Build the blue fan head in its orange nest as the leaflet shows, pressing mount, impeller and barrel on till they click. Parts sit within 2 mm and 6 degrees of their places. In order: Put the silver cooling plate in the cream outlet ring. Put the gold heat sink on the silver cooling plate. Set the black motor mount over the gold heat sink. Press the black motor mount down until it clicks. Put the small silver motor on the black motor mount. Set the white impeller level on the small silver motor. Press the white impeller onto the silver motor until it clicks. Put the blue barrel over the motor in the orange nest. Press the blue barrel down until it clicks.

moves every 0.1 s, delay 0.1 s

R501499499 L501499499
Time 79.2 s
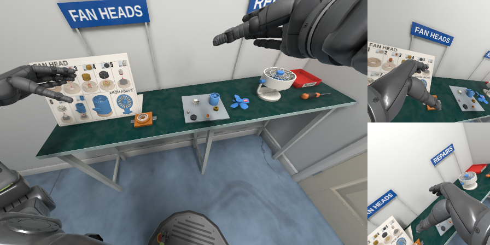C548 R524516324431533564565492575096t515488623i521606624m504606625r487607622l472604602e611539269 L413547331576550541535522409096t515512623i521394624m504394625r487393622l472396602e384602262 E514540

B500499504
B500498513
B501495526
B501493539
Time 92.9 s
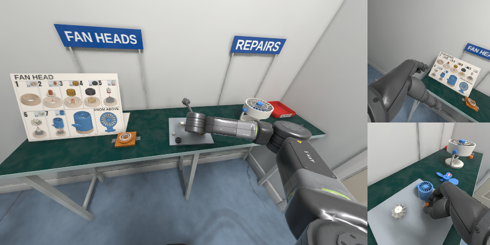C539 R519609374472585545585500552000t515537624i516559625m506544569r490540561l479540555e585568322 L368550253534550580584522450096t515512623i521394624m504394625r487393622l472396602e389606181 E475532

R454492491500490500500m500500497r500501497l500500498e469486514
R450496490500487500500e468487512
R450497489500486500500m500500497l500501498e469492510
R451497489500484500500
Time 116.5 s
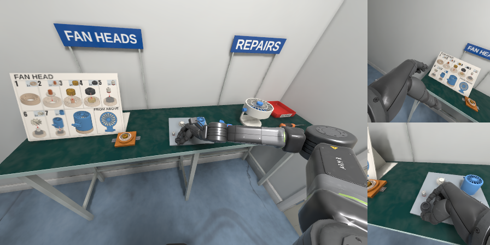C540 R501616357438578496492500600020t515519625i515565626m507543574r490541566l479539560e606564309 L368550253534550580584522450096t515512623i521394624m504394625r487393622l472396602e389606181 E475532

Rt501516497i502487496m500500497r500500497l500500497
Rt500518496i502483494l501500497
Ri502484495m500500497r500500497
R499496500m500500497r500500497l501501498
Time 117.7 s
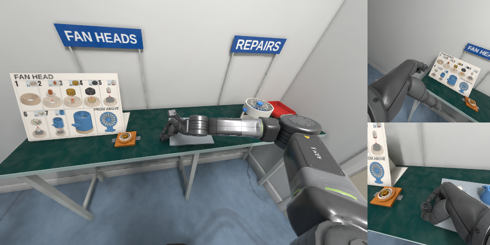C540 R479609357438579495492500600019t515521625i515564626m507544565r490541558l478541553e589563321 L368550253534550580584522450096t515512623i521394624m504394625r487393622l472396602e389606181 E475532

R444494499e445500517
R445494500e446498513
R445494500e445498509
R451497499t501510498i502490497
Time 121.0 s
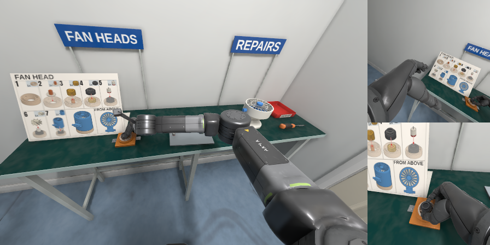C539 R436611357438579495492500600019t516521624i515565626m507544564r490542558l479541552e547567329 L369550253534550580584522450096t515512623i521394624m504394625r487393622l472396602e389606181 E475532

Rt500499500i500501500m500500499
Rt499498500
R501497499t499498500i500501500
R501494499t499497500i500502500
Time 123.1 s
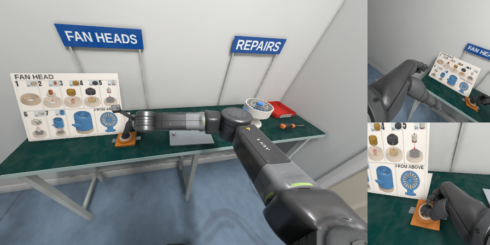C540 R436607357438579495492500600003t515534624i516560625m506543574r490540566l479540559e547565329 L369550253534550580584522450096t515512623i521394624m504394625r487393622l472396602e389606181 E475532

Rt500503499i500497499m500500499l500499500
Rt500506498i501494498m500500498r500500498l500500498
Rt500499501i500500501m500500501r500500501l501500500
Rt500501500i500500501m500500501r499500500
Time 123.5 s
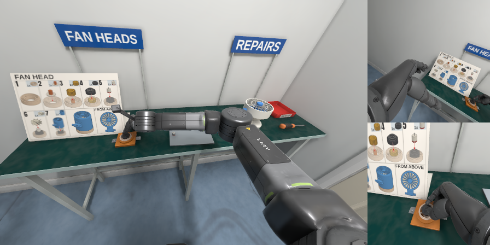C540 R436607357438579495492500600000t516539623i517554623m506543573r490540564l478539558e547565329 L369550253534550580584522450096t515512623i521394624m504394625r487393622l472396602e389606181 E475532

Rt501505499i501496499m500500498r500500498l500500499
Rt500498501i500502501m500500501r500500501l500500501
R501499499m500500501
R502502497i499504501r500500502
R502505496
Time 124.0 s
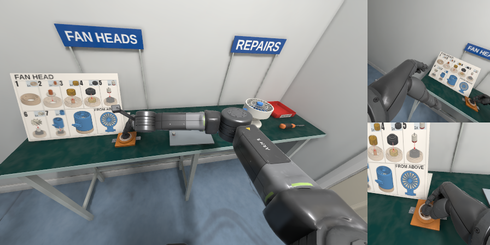C540 R436607357438579495492500600000t516538624i516557626m506543574r490540566l479539559e547565329 L369550253534550580584522450096t515512623i521394624m504394625r487393622l472396602e389606181 E475532

R502506497
R501506499
R501508499
R501513499
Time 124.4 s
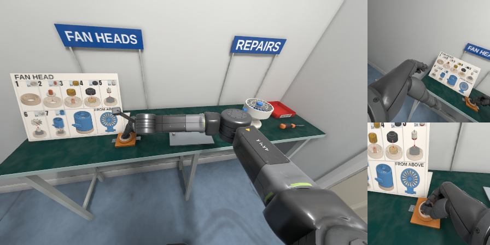C539 R436609356438578495492500600000t517536625i516557625m506544574r490540566l479539560e547567329 L369550253534550580584522450096t515512623i521394624m504394625r487393622l472396602e389606181 E475532

R501517499t498499500
R501522499
R501526499t496499500i499501501
R501529499t495499500
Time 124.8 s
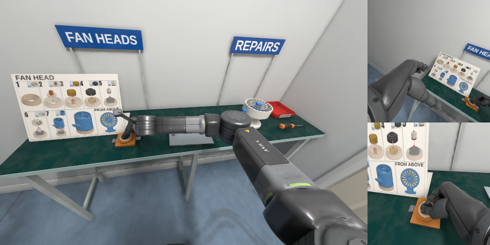C539 R435610357437577496492498600000t518536624i517557625m506544574r490540566l479539560e547568329 L368550254534550580584522450096t515512623i521394624m504394625r487393622l472396602e389606182 E475532

Rt494499500i498503501
R500529499t493499500
Rt492499500
Ri497504502
R500523498t491494500i496510502
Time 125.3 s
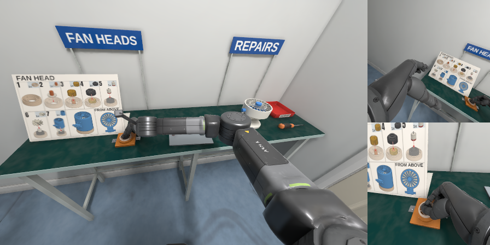C539 R435610358436576497492498600000t518536624i517556625m506544574r490540566l479539560e546569330 L368550254534550580584522450096t515512623i521394624m504394625r487393622l472396602e388606183 E475532

R500505498t490488499i495517501
R503490499t490487499i495519500
R510487501t493487499i496519500
R519485503t503498501i499504500
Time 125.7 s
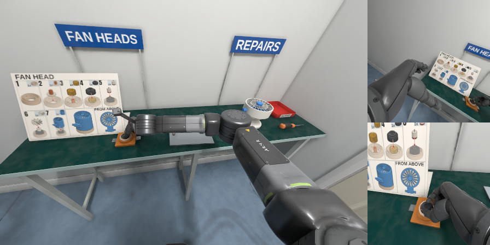C540 R437608356438579495492500600018t509525624i514571626m506544574r490540566l479539560e549565329 L369550253534550579584522450096t515512623i521394624m504394625r487393622l472396602e389605181 E475532

R530494504t506502501i501495500
R538497505i501493500
R545500507t503503500e542495497
R550501508i500497500e547495494
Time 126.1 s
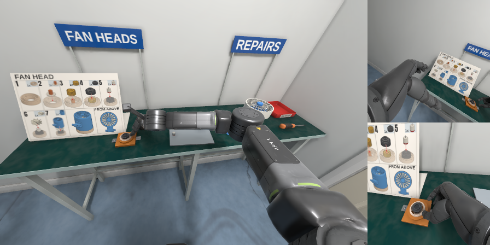C540 R449606358438579495492500600016t514525624i515569626m506543574r490540566l479539560e562564329 L369550253534550580584522450096t515512623i521394624m504394625r487393622l472396602e389606181 E475532

R553500509500500501500e551496490
R553499509i500499500
R553500509
R552500509
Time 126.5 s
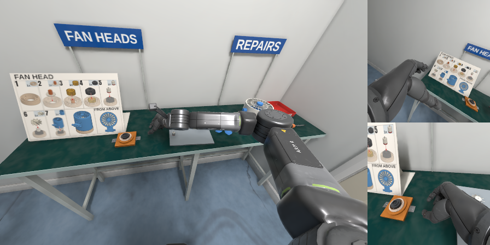C540 R468606362437578496493500600014t515526624i515568626m506543574r490540566l479539560e578563325 L369550253534550580584522450096t515512623i521394624m504394625r487393622l472396602e389606181 E475532

R552500508499500501500
R548500508
R542500507
R534500506
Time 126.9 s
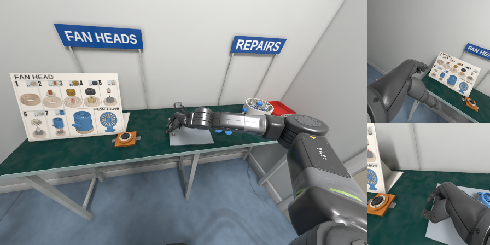C540 R489606365437577495493500600014t515526624i515568626m506543574r490540566l479539560e596562317 L368550253534550580584522450096t515512623i521394624m504394625r487393622l472396602e389606181 E475532

R525500504
R517500503
hold
hold
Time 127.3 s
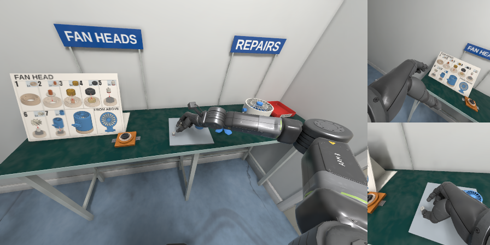C540 R500606367437577495492500600014t515526624i515568626m506543574r490540566l479539560e603561312 L368550253534550580584522450096t515512623i521394624m504394625r487393622l472396602e389606181 E475532

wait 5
R500500500
hold
hold
hold
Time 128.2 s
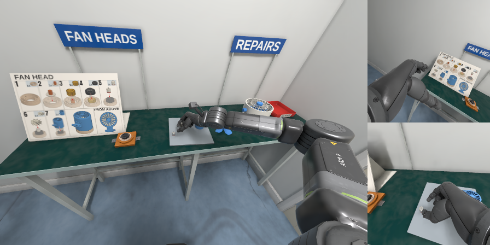C540 R500606368437577495492500600014t515526624i515568626m506543574r490540566l479539560e603561312 L368550253534550580584522450096t515512623i521394624m504394625r487393622l472396602e389606181 E475532

R495504499
R490510498e493501506
R487515498
R488515499
R492514499
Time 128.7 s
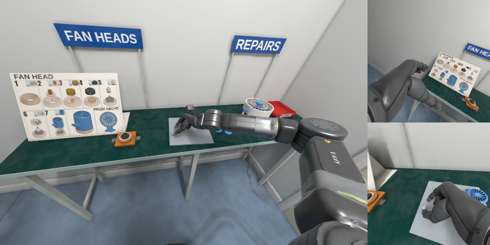C540 R497610367437577495492500600014t515526624i515568626m506543574r490540566l479539560e601561314 L368550253534550580584522450096t515512623i521394624m504394625r487393622l472396602e389606181 E475532

R497510499
R500505499
R501501500
hold
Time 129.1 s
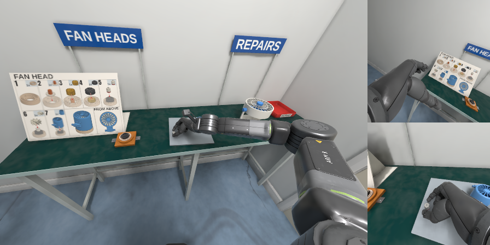C540 R494614367437577495492500600014t515526624i515568626m506543574r490540566l479539560e599563315 L368550253534550580584522450096t515512623i521394624m504394625r487393622l472396602e389606181 E475532

hold
Rt500502500i500496500
Rt500504500i500494500
Rt500504500i500494500
Rt500504500i501493500
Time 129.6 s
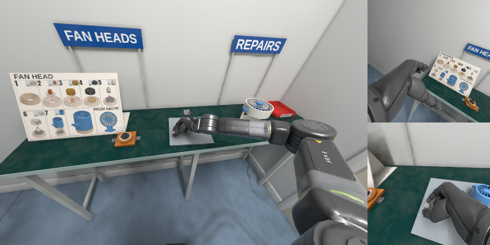C540 R494615367437577495492500600010t515529624i515563626m506543574r490540566l479539560e599564315 L368550253534550580584522450096t515512623i521394624m504394625r487393622l472396602e389606181 E475532

Rt500504500i501494500
Rt500504500i501493500
Rt501504499i501494498
Rt501511496i502488495m500500497r500500497l500500498
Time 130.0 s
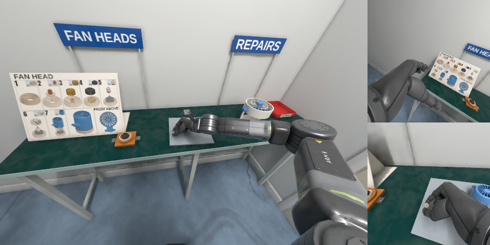C540 R494614367437577495492500600005t515531625i516558627m506543574r490540566l479539560e599564315 L368550253534550580584522450096t515512623i521394624m504394625r487393622l472396602e389606181 E475532

Rt502519493i503482491
Rt502520493i503481492m500500497r500500497l501500497
R500498500t502520493m500500497r500500497l501501497
R497493499m500500497r500500497
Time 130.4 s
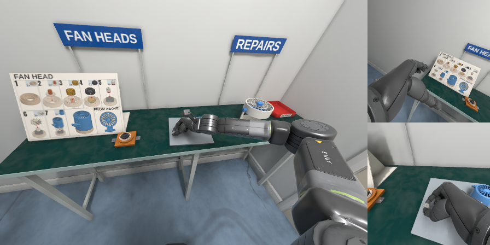C540 R494614367437577495492500600003t515532624i516557625m506544571r490540563l479539556e599564315 L368550253534550580584522450096t515512623i521394624m504394625r487393622l472396602e389606181 E475532

R491488498m500500497r500500497l500500498
R480488496m500500497r500500497l500500498
R469491494
R459492492m500500497r500501497l500501498
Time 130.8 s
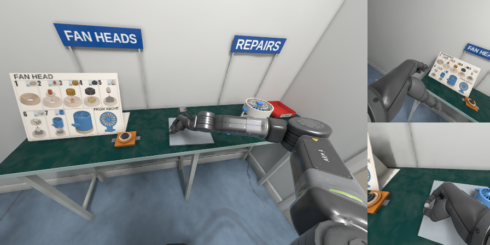C540 R489611366437577495492500600003t515533624i516557625m507544567r490540559l479540554e596563317 L368550253534550580584522450096t515512623i521394624m504394625r487393622l472396602e388606181 E475532

R454492491
R451493491m500500497l500501498e459501518
R451493491r499501499e456500516
R451493491e454500514
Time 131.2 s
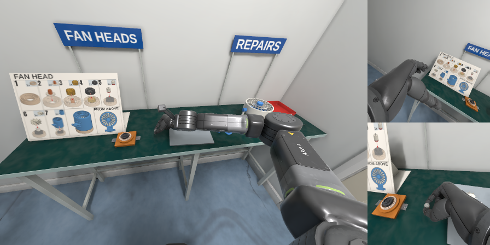C540 R469608362437577495492501600003t515533624i516557625m507544564r490541557l478541552e582564324 L368550253534550580584522450096t515512623i521394624m504394625r487393622l472396602e389606181 E475532

R451493490m500501499r499501499l500501499
R452493490
R454493491
R461495492
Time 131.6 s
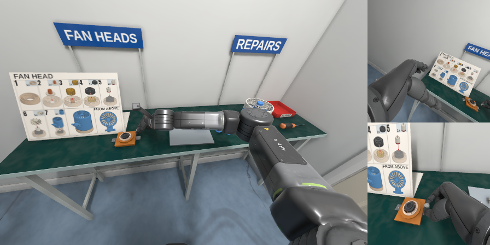C540 R447605358437578495492501600004t515533624i516557625m507545563r490542556l478542551e558564329 L369550253534550580584522450096t515512623i521394624m504394625r487393622l472396602e389605181 E475532

R468496493
R479500496
R488503498
R496503499
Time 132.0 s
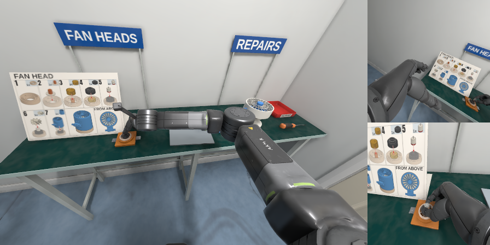C540 R437605356437577495492501600004t515533624i516557625m507545563r490542556l478542551e549565329 L369550253534550580584522450096t515512623i521394624m504394625r487393622l472396602e389605181 E475532

hold
R501499499
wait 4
R502498500
hold
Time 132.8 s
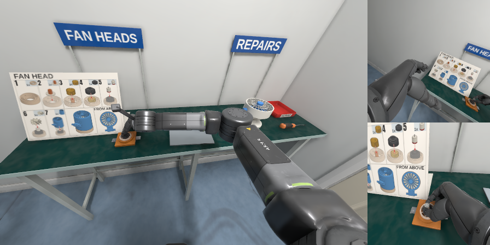C540 R436606356437577495492500600004t515533624i516557625m507545563r490542556l478542551e547566329 L369550253534550580584522450096t515512623i521394624m504394625r487393622l472396602e389605181 E475532

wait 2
R501499499
R501500499
R501502499
R501504499t503519493r500501500
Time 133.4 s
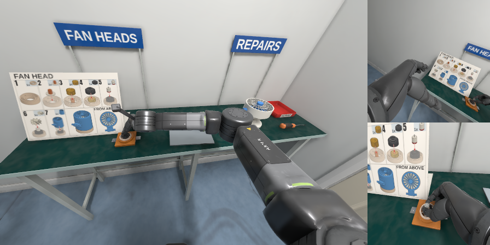C540 R436606356437577495492500600004t515533624i516557625m507545563r490542556l478542551e547566329 L369550253534550580584522450096t515512623i521394624m504394625r487393622l472396602e389605181 E475532

R501504499
R501503499
hold
hold
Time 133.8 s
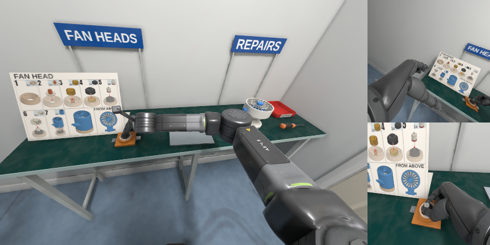C540 R436608356437577495492500600003t515533624i516558625m507545563r490543556l478542551e547567329 L369550253534550580584522450096t515512623i521394624m504394625r487393622l472396602e389605181 E475532

hold
R501498500
R501495500
hold
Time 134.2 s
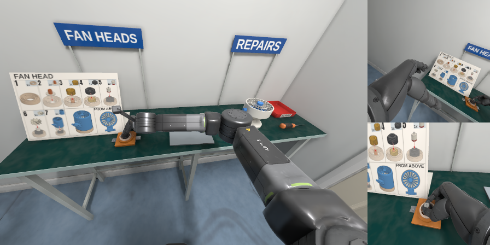C540 R436608356437577495492501600004t515533624i516558625m507545563r490543556l478542551e547567329 L369550253534550580584522450096t515512623i521394624m504394625r487393622l472396602e389605181 E475532

hold
hold
R502501499t502514496i503485495
R502503500t501505499i501495499
